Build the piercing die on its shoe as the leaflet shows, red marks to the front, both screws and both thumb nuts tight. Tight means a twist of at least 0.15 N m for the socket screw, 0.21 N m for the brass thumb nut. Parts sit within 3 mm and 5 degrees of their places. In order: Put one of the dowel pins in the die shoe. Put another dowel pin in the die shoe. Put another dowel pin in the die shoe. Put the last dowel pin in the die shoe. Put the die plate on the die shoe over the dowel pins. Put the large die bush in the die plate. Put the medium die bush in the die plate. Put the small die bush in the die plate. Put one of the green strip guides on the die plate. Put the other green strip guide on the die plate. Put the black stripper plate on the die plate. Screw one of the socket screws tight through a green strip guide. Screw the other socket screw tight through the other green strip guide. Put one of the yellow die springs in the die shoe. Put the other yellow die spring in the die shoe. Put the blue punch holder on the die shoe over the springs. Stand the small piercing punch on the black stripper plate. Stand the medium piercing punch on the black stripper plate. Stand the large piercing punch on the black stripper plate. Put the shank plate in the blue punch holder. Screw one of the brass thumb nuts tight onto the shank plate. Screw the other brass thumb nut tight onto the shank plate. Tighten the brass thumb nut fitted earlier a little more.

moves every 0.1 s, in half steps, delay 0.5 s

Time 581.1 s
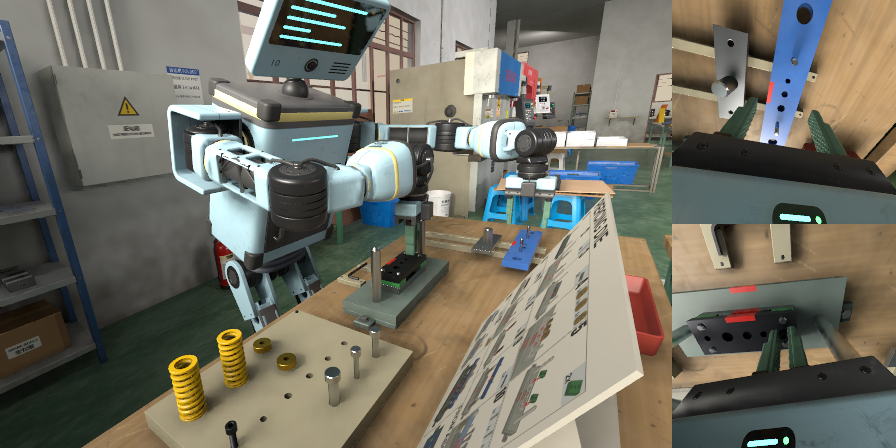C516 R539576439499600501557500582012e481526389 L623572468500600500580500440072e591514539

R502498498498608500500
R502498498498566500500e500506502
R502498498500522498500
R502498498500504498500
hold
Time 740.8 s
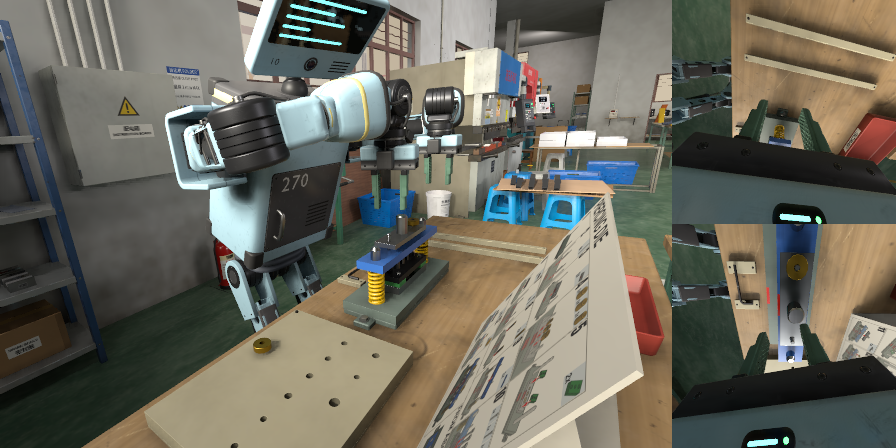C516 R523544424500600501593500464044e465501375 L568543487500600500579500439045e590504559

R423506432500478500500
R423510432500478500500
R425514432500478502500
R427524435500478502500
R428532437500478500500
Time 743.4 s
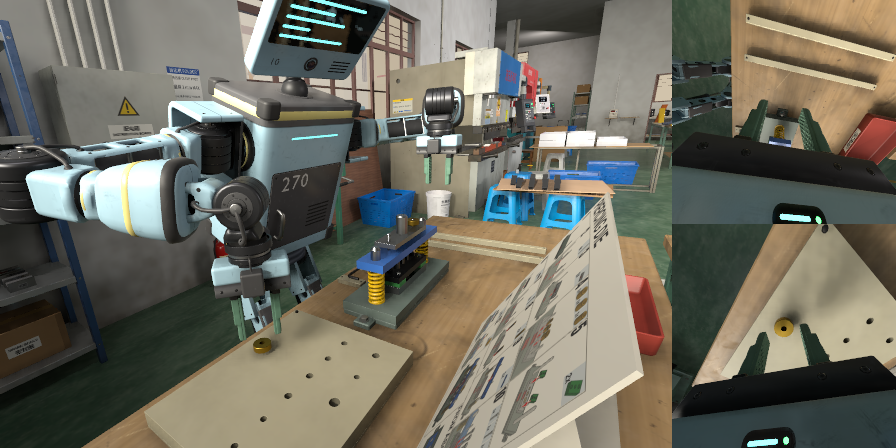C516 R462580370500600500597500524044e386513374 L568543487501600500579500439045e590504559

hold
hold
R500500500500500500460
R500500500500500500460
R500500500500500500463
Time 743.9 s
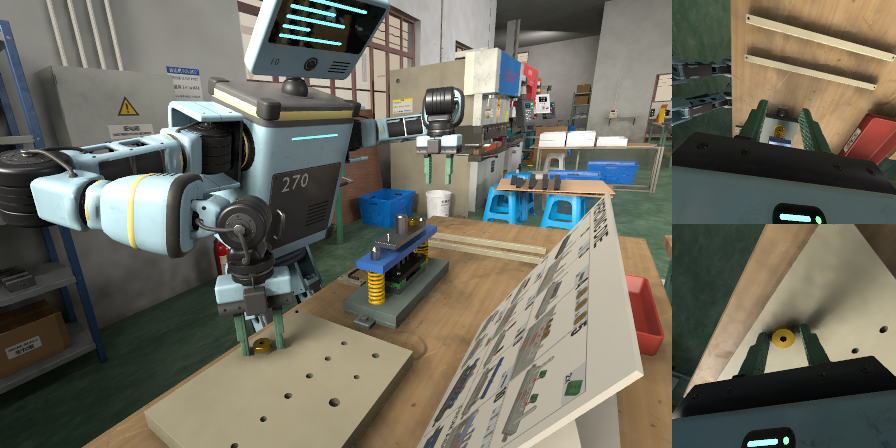C516 R463587370500600500597500524044e388514374 L568543487501600500579500439045e590504559

hold
hold
hold
R500478500
R500454502500498500500
R505426505500488500500
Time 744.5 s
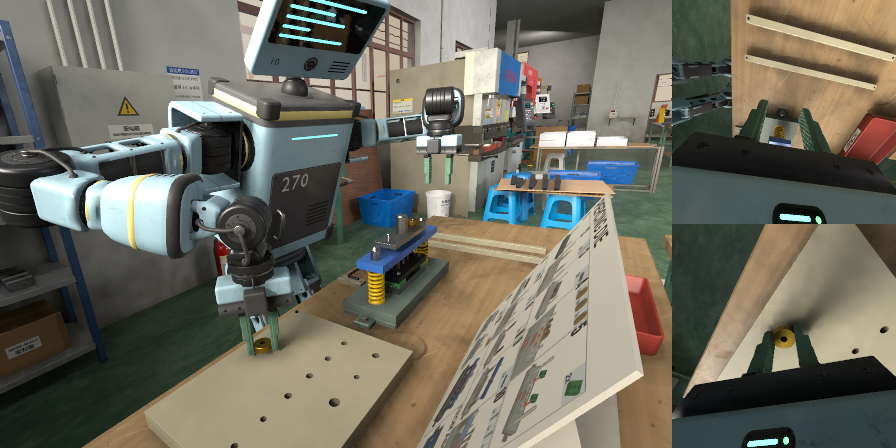C516 R463587370500600500597500524027e388514374 L568543487501600500579500439045e590504559

R509408507500474500500
R520400515500452502500
R529404524502430502500
R538420530502410502500
R544438533500398500500e552484479
R546454533500394500500e554484480
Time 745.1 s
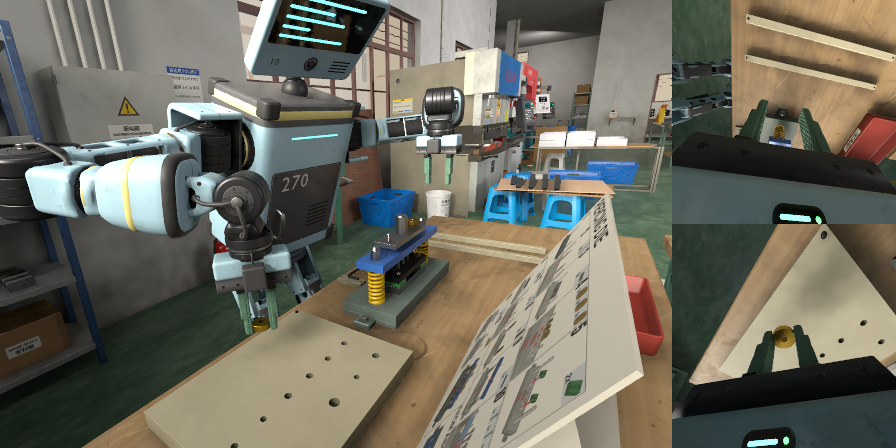C516 R463575371500600499595500530027e387512374 L568543487501600500579500439045e590504559

R544464533500394500500e555490482
R543476535500394502500e557494484
R545480535500392500500
R546488533502394500500
R544496533502394500500
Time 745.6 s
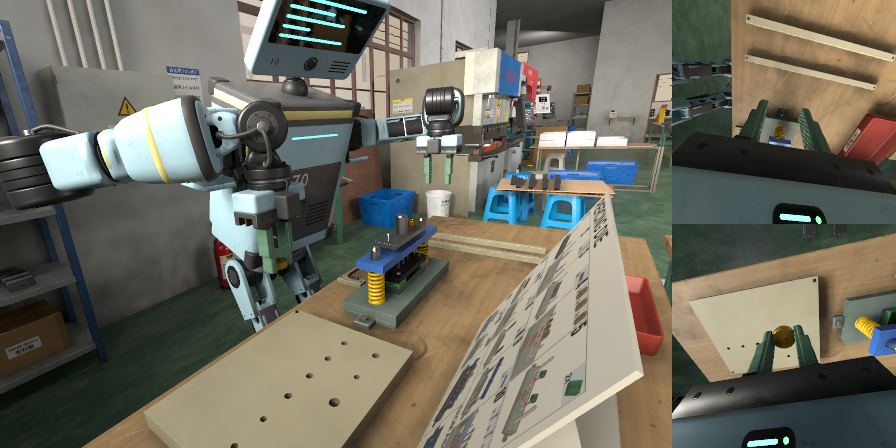C516 R473552378500600500546500589027e396508370 L568543487501600500579500439045e590504559

R546496533500394500500
R546498533500394500500e559498495
R544498533500394500500e555498496
R544498533500394498500e557500500
R544498533500392498500e556502502
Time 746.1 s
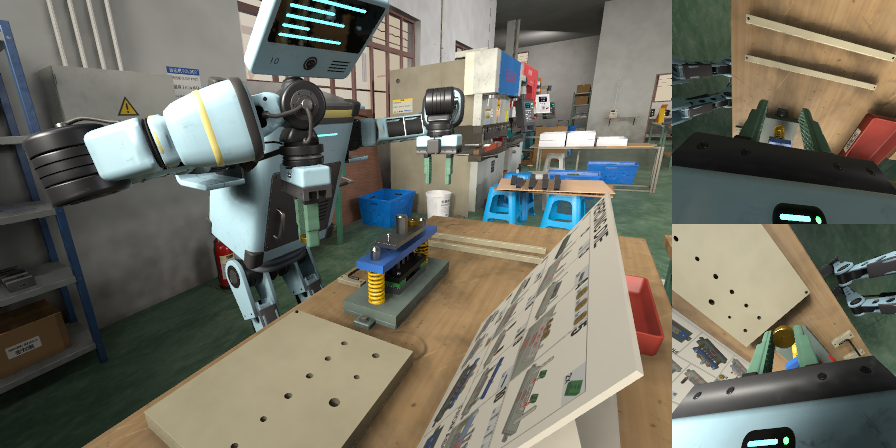C516 R485547388500600501448499586027e412507366 L568543487500600500579500439045e590504559

R546500533500392500500e560502505
R546500533500394500500e560504507
R545500535500394500500e555498508
R543502535500394500500e553482512
R544500533500392500500e553482514
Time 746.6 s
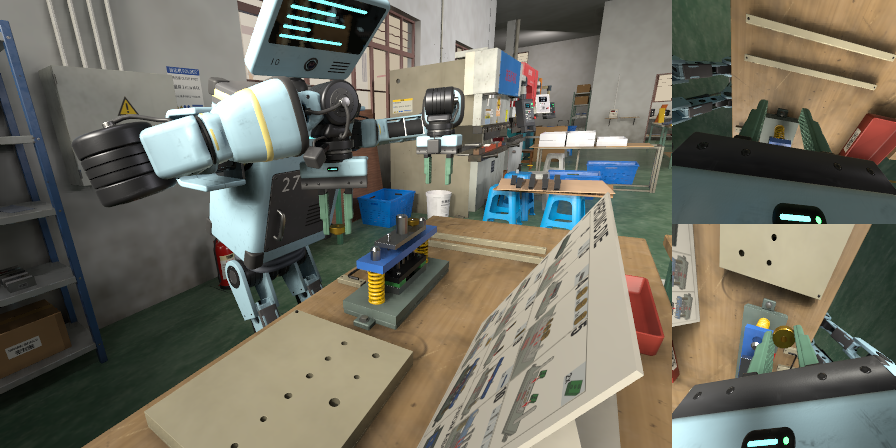C516 R498546397500600501400500500027e428507365 L568543487501600500579500439045e590504559

R544502533500392500500e553494514
R544504533500394500500e552504516
R544504533502398500500e550506518
R540508530502408500500e544506519
R526520518500438498500
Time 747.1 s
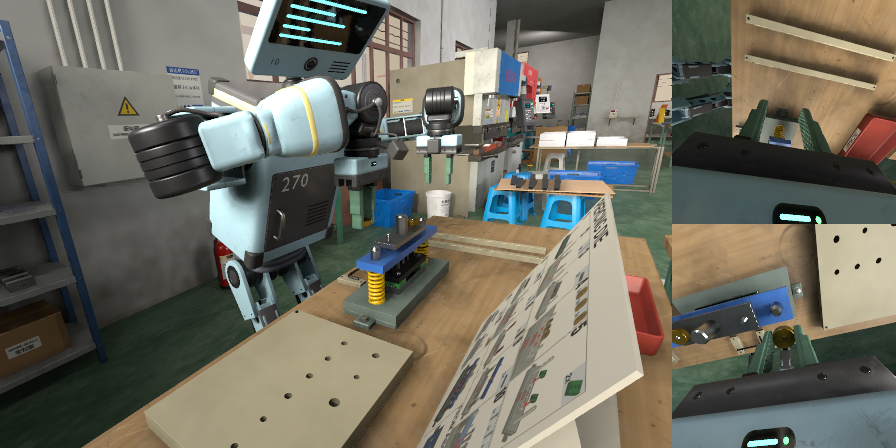C516 R510547406499600501448500415027e444506367 L568543487501600500579499439045e590504559

R513524508500470498500
R502522502500490500500
R500510500
hold
R500500500500500500500
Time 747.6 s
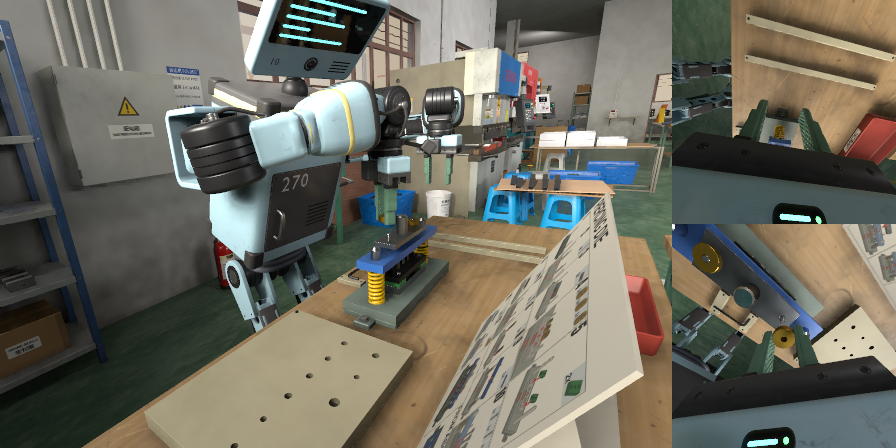C516 R522549415499600501537501407027e459506372 L568543487501600500579500439045e590504559

hold
hold
hold
hold
hold
R500500500
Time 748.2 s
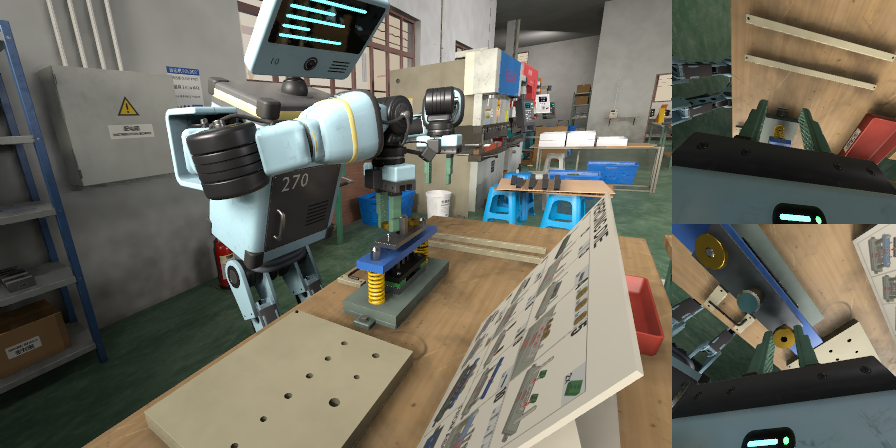C516 R523552415499600500545501411027e460508373 L568543487501600500579500439045e590504559

R500502500
R500506498
R500510498
R502510500
R502510500
R500510500
R500510500
R500496500
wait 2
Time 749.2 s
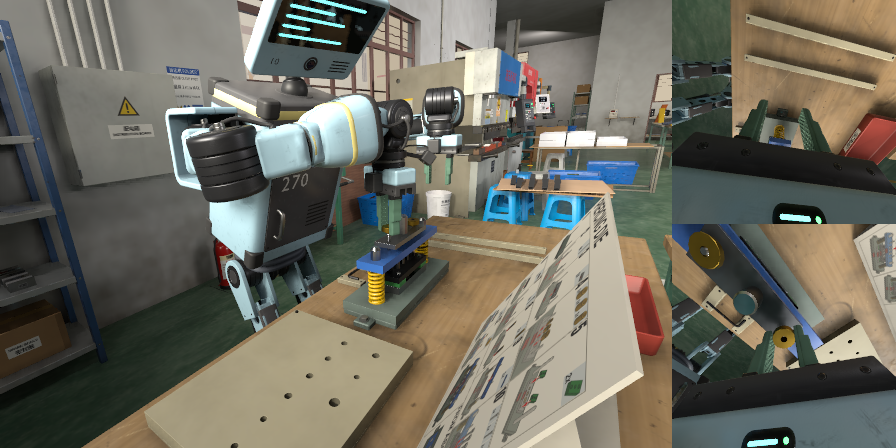C516 R523554415499600500545501410027e460509373 L568543487501600500579500439045e590504559

hold
hold
hold
R500490502
R500482502
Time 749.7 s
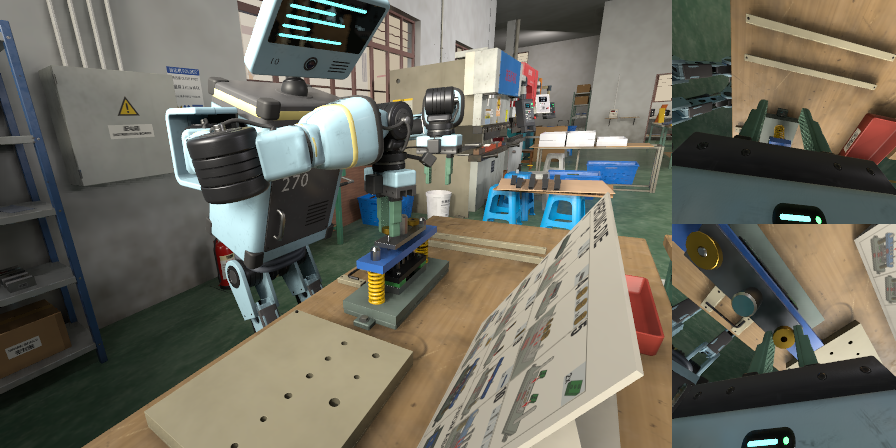C516 R523555415500600500545500411027e460510373 L568543487501600500579500439045e590504559

R500486500
hold
hold
hold
hold
hold
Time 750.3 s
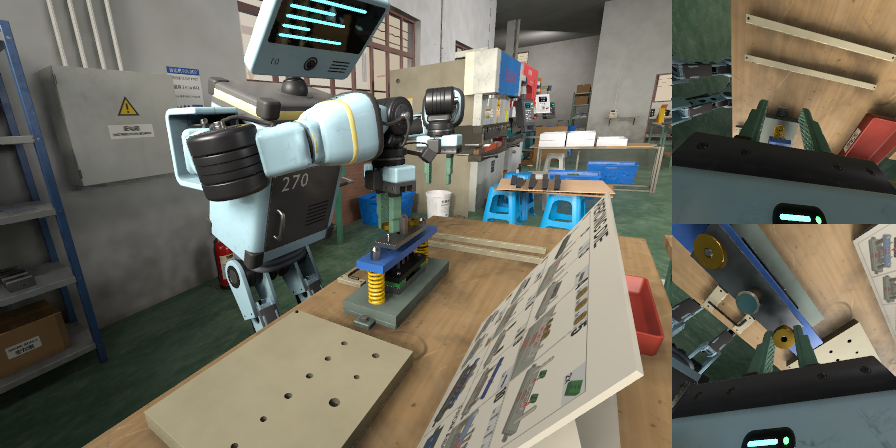C516 R523552415500600500545501411027e460509373 L568543487501600500579500439045e590504559

R500502500
R500506500
R500510500
R500510500
R500510500
R500510500
R500510500
R500508500
R500508500
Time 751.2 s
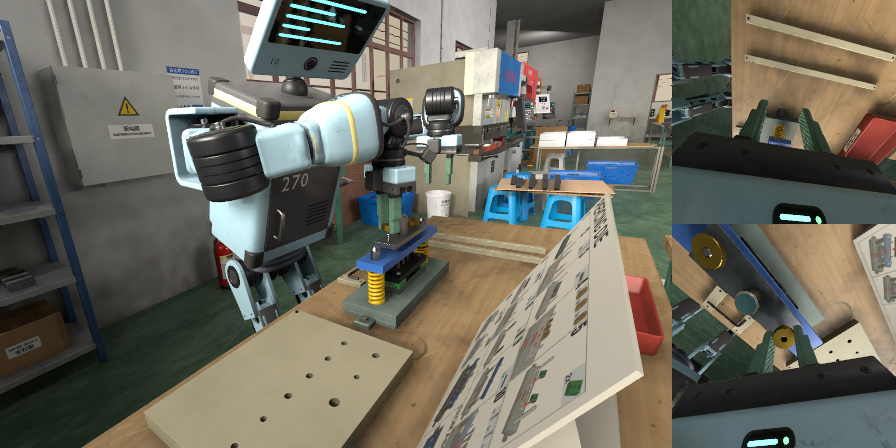C516 R523554415499600500545501410027e460509373 L568543487501600500579500439045e590504559

R502508500
hold
R500500500
hold
R502500500
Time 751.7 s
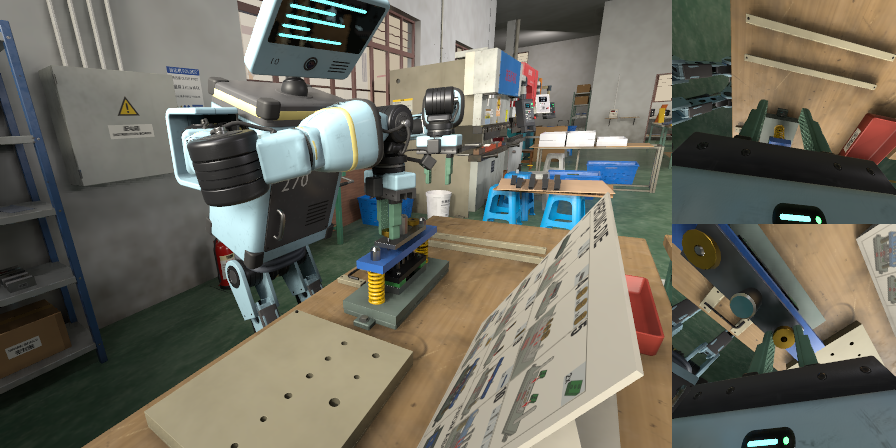C516 R523556415499600500545501411027e459511373 L568543487501600500579500439045e590504559

hold
hold
hold
R502500500500548498500
R502500500500596498500
R502500500500610498500
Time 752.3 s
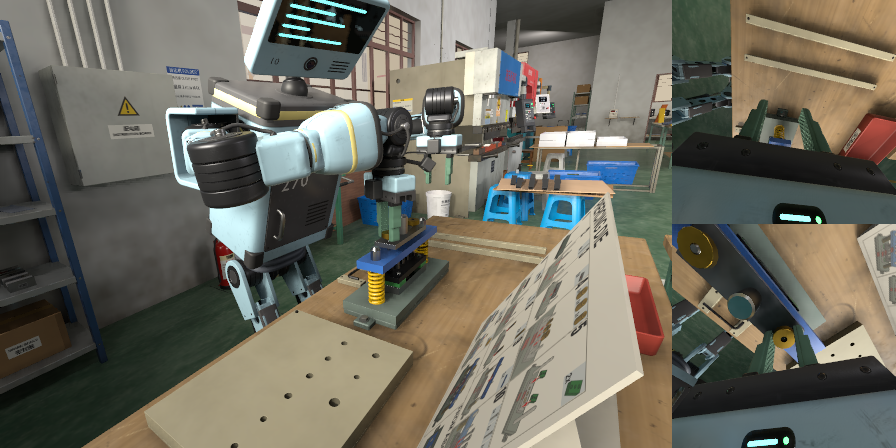C516 R523557415500600500545500410027e459511373 L568543487501600500579500439045e590504559

R502500500500612498500
R502498500500612498500e500498500
R502498500500612498500
R502498498498612498500
R502498498498612498500
R502498498498612498500e500498500
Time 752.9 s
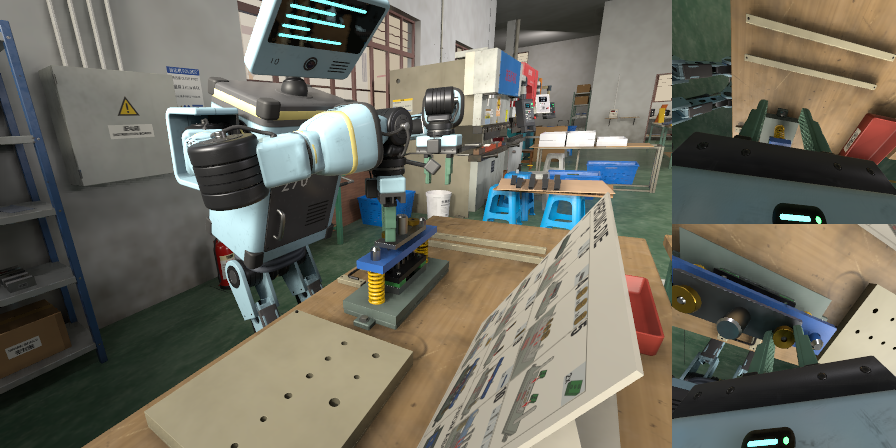C516 R522557415500600500490500401027e459512373 L568543487501600500579500439045e590504559

R502498500498612498500
R502498500498612498500
R502498500500612500500
R502498500500612500500e500496500
R502498500498612498500
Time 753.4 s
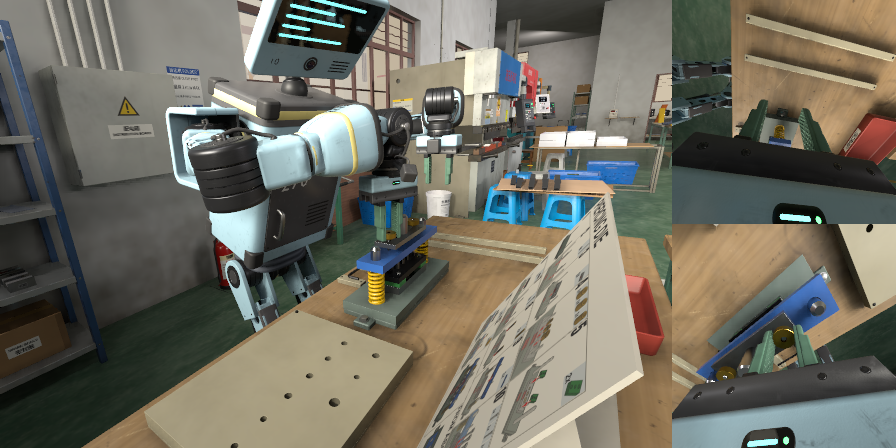C516 R522557415499600500413500452027e459513373 L568543487501600500579500439045e590504559

R502498500498612500500
R502498498498612500500
R502496500498610498500
R502496500498610498500e500498500
R502496500498612500500
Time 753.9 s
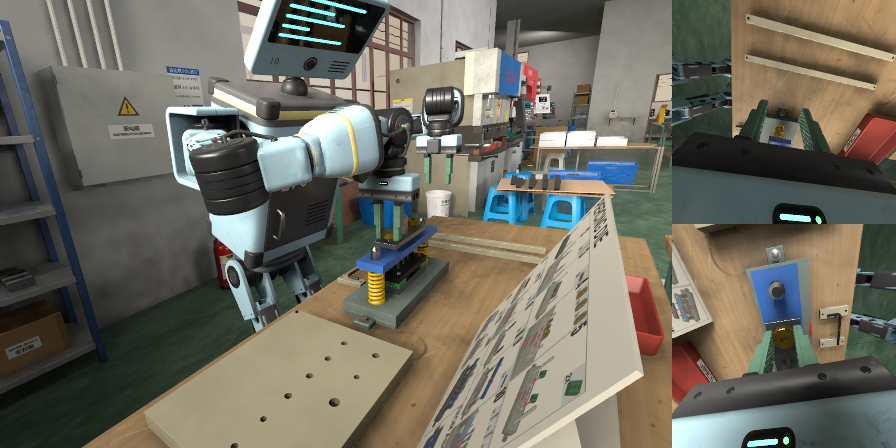C516 R522557415499600501422499562027e460513373 L568543487501600500579500439045e590504559

R502496498498612500500
R502496498498612500500
R502496498498612500500e500496500
R502496498498612500500
R502496498498612500500
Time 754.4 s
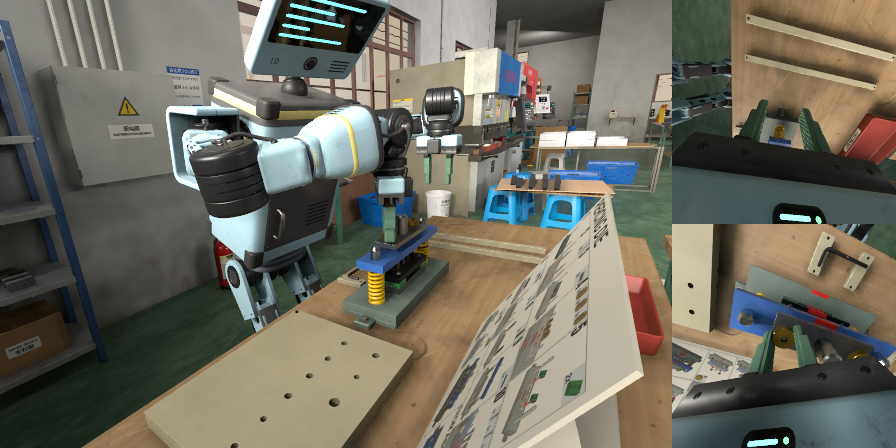C516 R522558415499600501516499599027e460514373 L568543487501600500579500439045e590504559

R502496498496612499500
R502496498498612500500e504496501
R502496498498610500500
R502496498498578500500
R502496498498532500500
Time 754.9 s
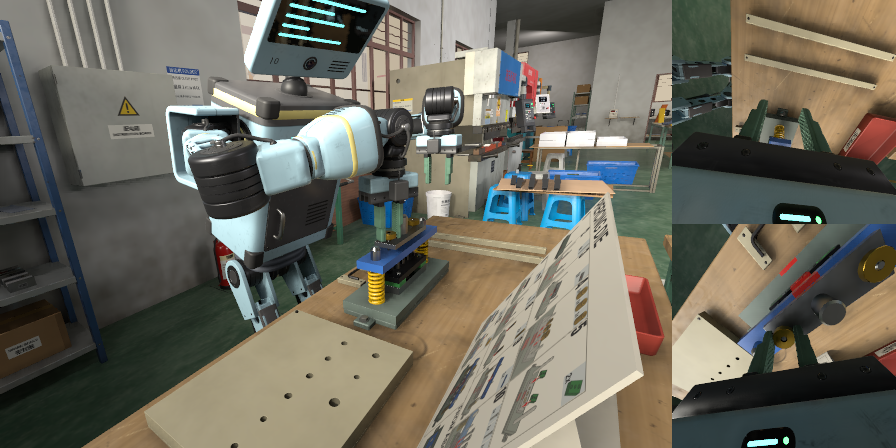C516 R522558415499600502594500533027e459515373 L568543487501600500579500439045e590503559

hold
hold
R500500500500500500500
hold
hold
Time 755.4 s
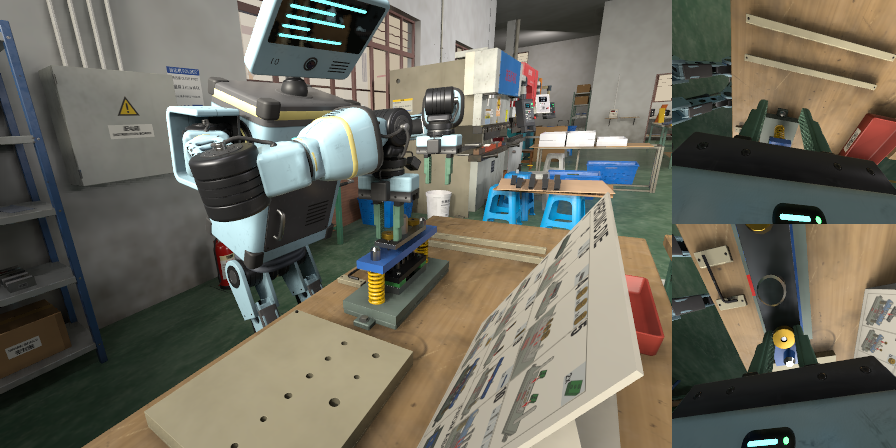C516 R522558415500600501581501442027e459516373 L568543487501600500579500439045e590504559

hold
R502498500500452500514e500474498
R502496500500406500509
R500496498500390502500e500484498
R500500500500388502500
R500500500500388500500
R500500500500390500500e498496500
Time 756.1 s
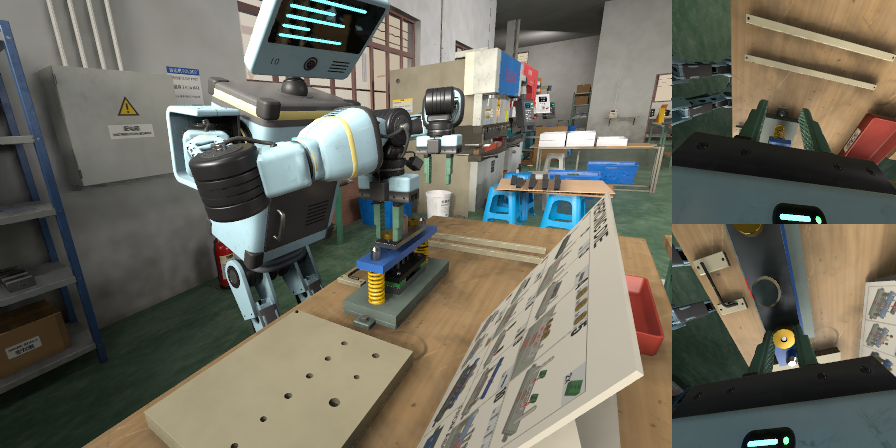C516 R522558415500600501582501443027e459516373 L568543487501600500579500439045e590504559

R500500500500390500500
R500498500500388500500
R500500500500386500500
R500500500500386500500e500496500
R498500500500384502500
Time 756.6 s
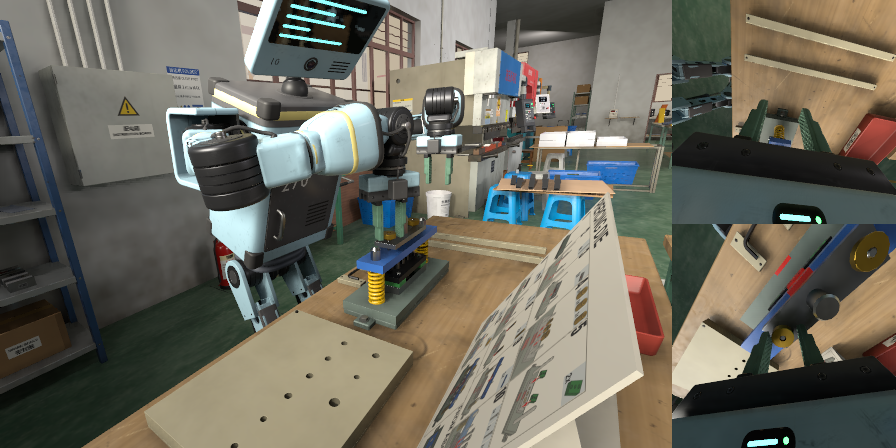C516 R523557415499600501590500543036e459512373 L568543487501600500579500439045e590504559

R500500500500384502500
R500500500500384500500
R500500500500384500500e498494498
R500500500500382500500
R500500500500382500500
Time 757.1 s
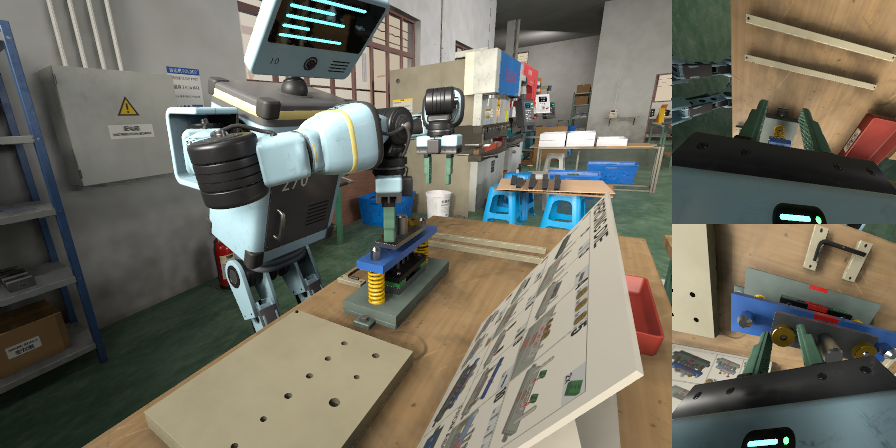C516 R523557415500600501505499600036e459512373 L568543487501600500579500439045e590504559

R500500498500384500500
R500500498500388502500e500494500
R500500500500390502500
R500498500500388500500
R500500500500388500500
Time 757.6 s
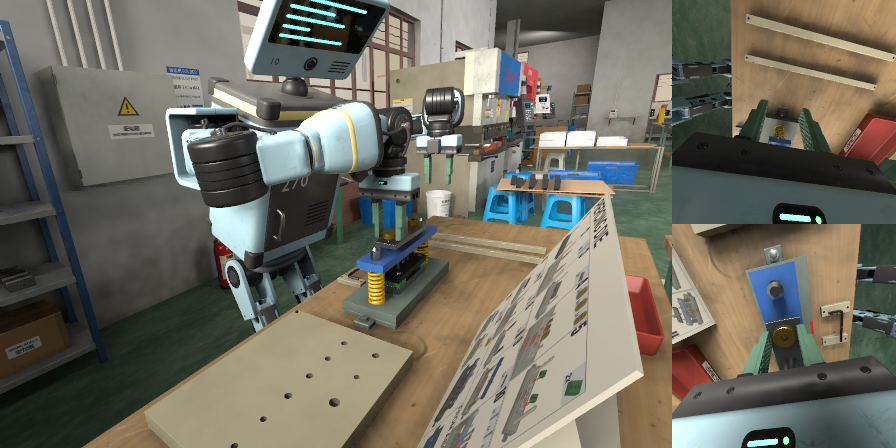C516 R523557415500600500412500548036e459511372 L568543487500600500579500439045e590504559

R500500500500390500500e498496500
R500500500500390500500
R500500500500388500500
R500502500502388500500
R500500500502390500500e502496500
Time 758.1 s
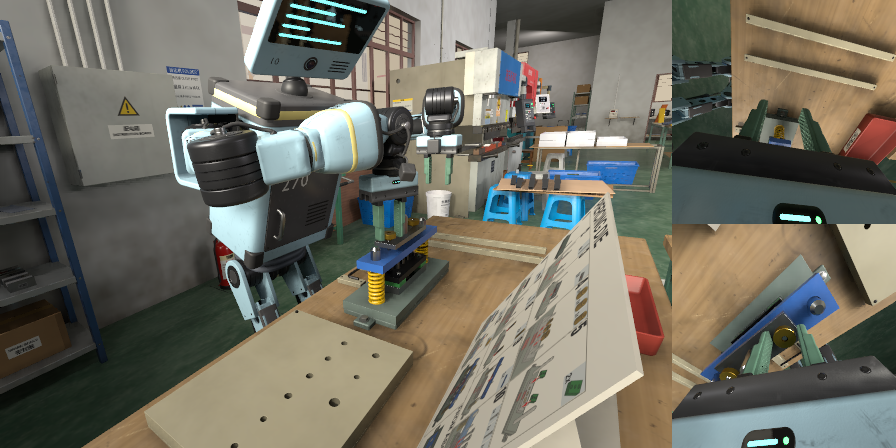C516 R523557415500600500416500446036e459511373 L568543487501600500579500439045e590504559

R500500500500400500500
R500498500500440500500
R500498500
R500500500500498500500
hold
